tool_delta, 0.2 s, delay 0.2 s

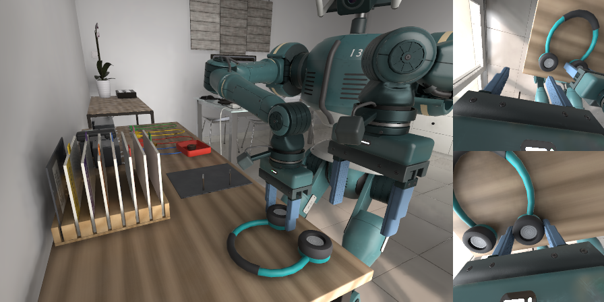R 119 302 457, 0 100 0, -44 0 90, 58. L 200 197 317, 0 100 0, -44 -1 90, 76. Base. Camera 1105, 1 33 95, 100 -2 0

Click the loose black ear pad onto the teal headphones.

R500500498500500500490 L500500500 B500500500
